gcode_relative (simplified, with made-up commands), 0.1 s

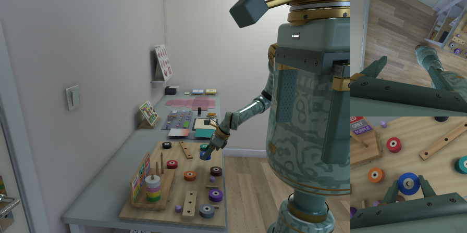R 327 -316 75, 53 -12 -84, -22 -98 0, 52. L 292 449 500, 0 0 -100, 0 -100 0, 110. Base. Camera 441 725 611, 2 -95 -31, -100 -1 -3

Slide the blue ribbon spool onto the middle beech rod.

T1 G91 G1 X14.4 Y12.5 Z14.5 A0.0 B-0.9 C0.4 S42.9
